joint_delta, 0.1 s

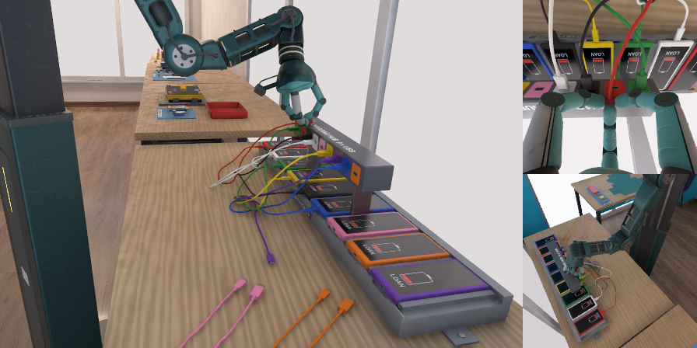R joints 30 20 94 -36 -113 -69, 439 -274 177, 30 -16 -94, 84 51 18, 8, tips 0 -17 137, 15 9 136, -2 1 131. Torso joints 823. Base. Camera -324 -898 412, 65 67 -36, 73 -69 4

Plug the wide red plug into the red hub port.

R501493493507517513499t500501499i497500499m497501503 B500500500
